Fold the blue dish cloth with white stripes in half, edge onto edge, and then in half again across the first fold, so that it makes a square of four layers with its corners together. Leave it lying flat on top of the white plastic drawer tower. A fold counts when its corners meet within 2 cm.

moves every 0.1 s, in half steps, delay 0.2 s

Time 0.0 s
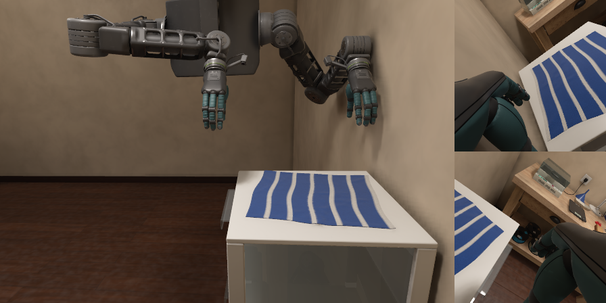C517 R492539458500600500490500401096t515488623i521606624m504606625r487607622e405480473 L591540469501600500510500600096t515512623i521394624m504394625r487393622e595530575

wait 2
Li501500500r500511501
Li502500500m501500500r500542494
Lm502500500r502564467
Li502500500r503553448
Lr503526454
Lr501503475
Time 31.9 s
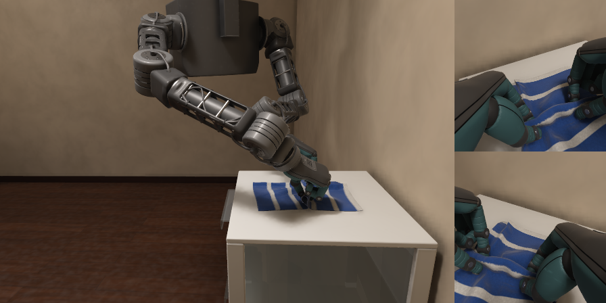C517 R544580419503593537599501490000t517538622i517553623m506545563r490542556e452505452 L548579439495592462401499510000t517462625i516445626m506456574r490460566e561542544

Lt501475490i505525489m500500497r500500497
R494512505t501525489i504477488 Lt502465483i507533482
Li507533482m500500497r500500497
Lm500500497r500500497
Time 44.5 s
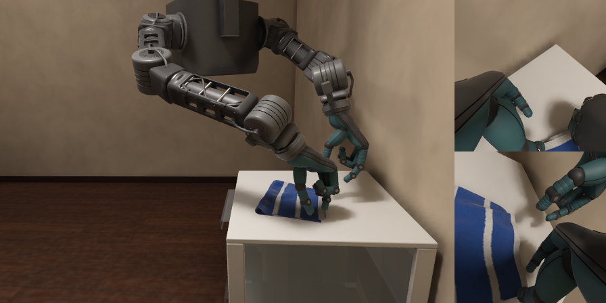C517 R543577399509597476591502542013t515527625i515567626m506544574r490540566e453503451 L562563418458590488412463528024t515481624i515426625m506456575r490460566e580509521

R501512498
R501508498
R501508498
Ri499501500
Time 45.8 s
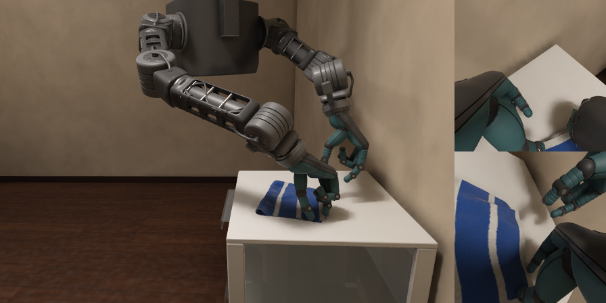C517 R544580399510597476591502542013t515527624i515566625m506544574r490540566e455505452 L562563418458590488412463528024t515481624i515426625m506456575r490460566e580509521

Rt502516495i503484495m500500497r500500498
Rt502524491i504477491r500500497
Rt502519494i503483494m500500497
Rt501510497i501491497m500500497r500500497
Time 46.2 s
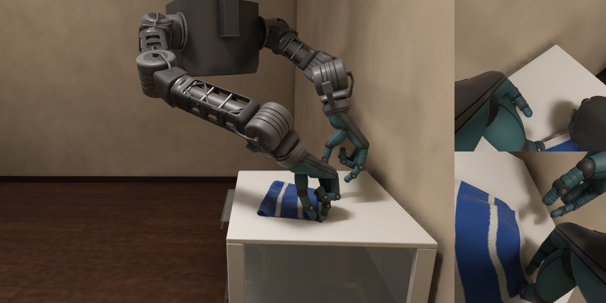C517 R544580398510597476591501542003t515534623i516560624m506544574r490540566e455505452 L562563418458590488412463528024t515481624i515426625m506456575r490460566e580509521

Rt501507498i501493498m500500497r500500497
Rt500505499i500496499m500500497
Rt500502500i500498500m500500497r500500497
R498502499t500499501i500501501m500500497
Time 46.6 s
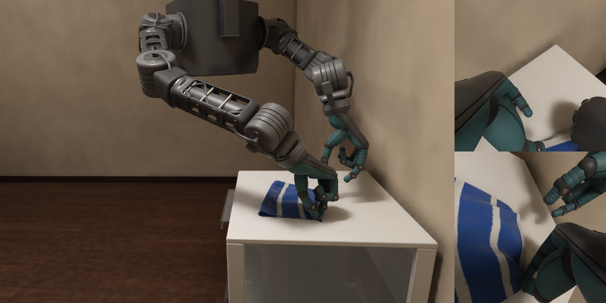C517 R544580399509597476591502542000t516540622i517553623m506544570r490540562e455505452 L562563418458590488412463528024t515481624i515426625m506456575r490460566e580509521

R498498499i500502501m500500497r500501498
R497496501t500498501m500500499r500501500
R499494502i500503501m500499502r500501502
Rt500498500i499503501m500500502
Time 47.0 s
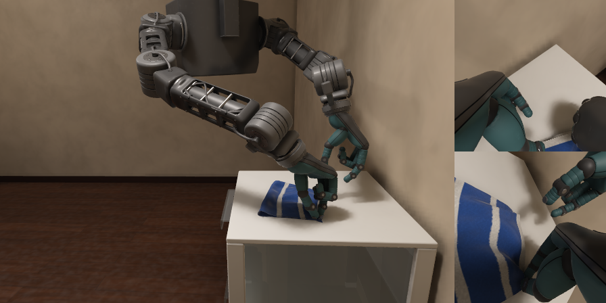C517 R544580398509597476591502542000t515539623i517554624m506544566r490541559e455505452 L562563418458590488412463528024t515481624i515426625m506456575r490460566e580509521

Rt500494500i499506501m500500502r500499504
Rt500489501i499510501m500500502r500499505
Rt500489501i499510501m500500502r500499505
Ri499508500m500500502
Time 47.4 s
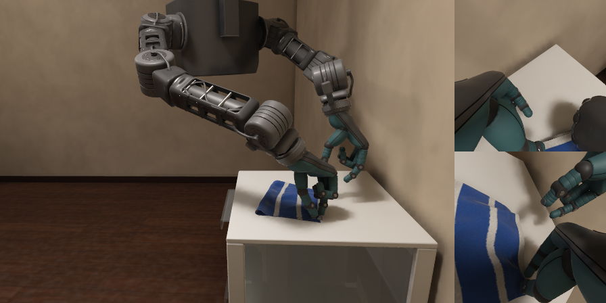C517 R544579399509597476591502542000t515536624i516558625m506544568r490541561e454505452 L562563418458590488412463528024t515481624i515426625m506456575r490460566e580509521

Rm500500502
Rm500500502
Rm500500502
R500490500m500500502
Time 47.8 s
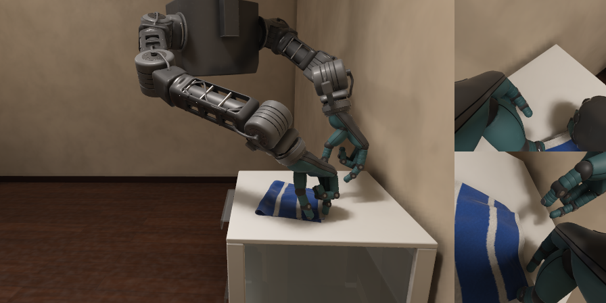C517 R544579399509597476591502542015t515526625i515568625m506544570r490540566e454505452 L562563418458590488412463528024t515481624i515426625m506456575r490460566e580509521

R500472500m500500502
R494452500502502501500m500500502
R482438503504506499500
R464432507509512499500
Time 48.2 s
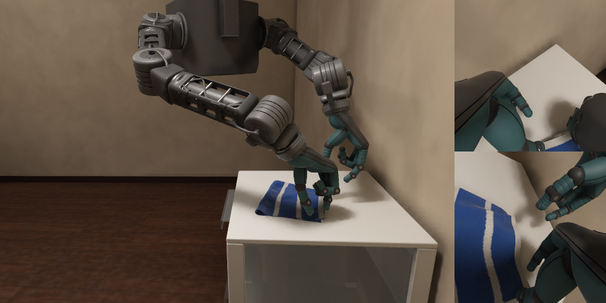C517 R543575399509597476591502542016t515525625i515569625m506544573r490540566e453504451 L562563418458590488412463528024t515481624i515426625m506456575r490460566e580509521

R443440515518518497500
R434452517520520496500e412476493
R438462516520520498500
R451470514515516499500
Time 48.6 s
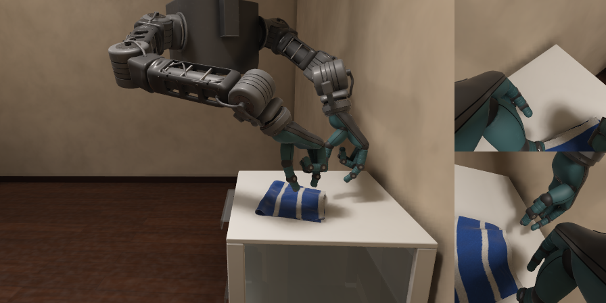C517 R535562401509598483594497533016t515525625i515569625m506544574r490540566e440499449 L562563418458590488412463528024t515481624i515426625m506456575r490460566e580509521

R463478511511512499500
R477488507509506499500
R489494503504502499500
hold
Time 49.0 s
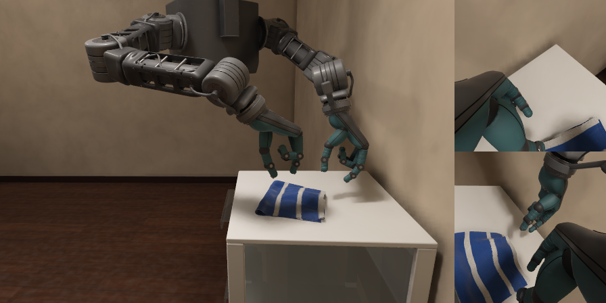C517 R525557404508599491597494522016t515525625i515569625m506544574r490540566e426495449 L562563418458590488412463528024t515481624i515426625m506456575r490460566e580510521

hold
hold
R491492503503504499500t500488500i500512500 L495488503t501510500i500490500
R481482508504506499500t500484500i500515500 L491474508503500499500
R466470514506510500500 L486458512503498497500
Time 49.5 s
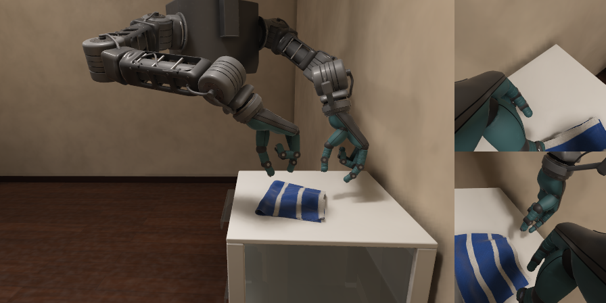C517 R524556405509599493597493521016t515525625i515569625m506544574r490540566e425495449 L562563418458590488412463528024t515481624i515426625m506456575r490460566e580510521

R459462516509512499500 L483450514502498494500
R457462518509512497500i500502500 L483450514501498496500
R463468518507510498500 L485456514503498497500
R472476514506508500500 L488464511e508484496
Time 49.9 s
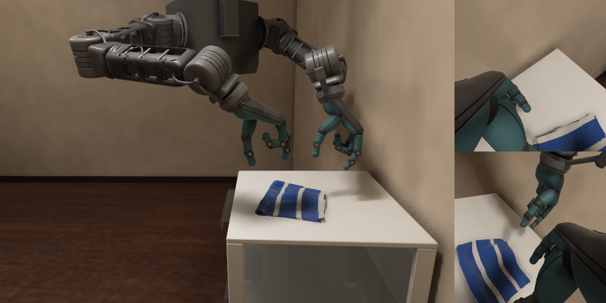C517 R517550408509600497599491513038t515510625i515584625m506544574r490540566e417492450 L559554420461591488410465527039t515490624i515416625m506456575r490460566e582508521

R481482508504506499500 L492474506
R488490505 L497486503501500498500
hold
hold
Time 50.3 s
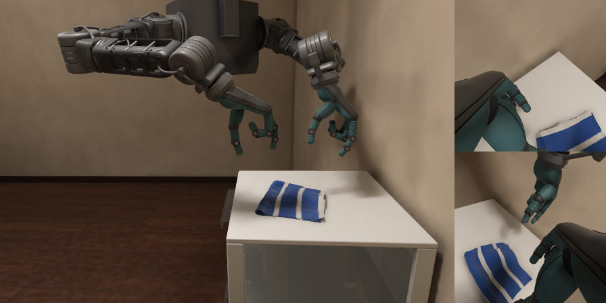C517 R512545410510599500599490508039t515509625i515584625m506544574r490540566e409490452 L557547422462592489410466526039t515491624i515416625m506456575r490460566e583506520

hold
hold
hold
hold
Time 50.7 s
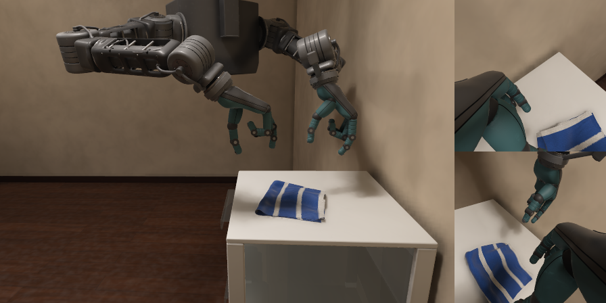C517 R512545411510599500599490508039t515509625i515584625m506544574r490540566e408490453 L557547423463592489409466526039t515491624i515416625m506456575r490460566e583505520

hold
hold
hold
hold
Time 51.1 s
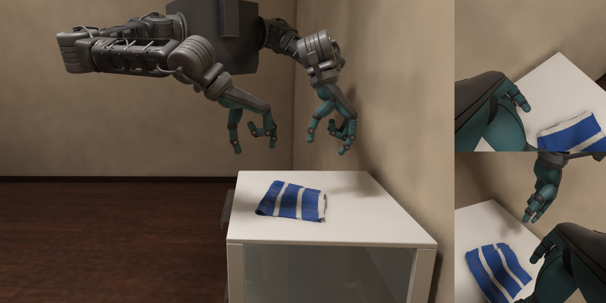C517 R512545411510599500599490508039t515509625i515584625m506544574r490540566e408490453 L557547423462592489409466526039t515491624i515416625m506456575r490460566e583505520

done
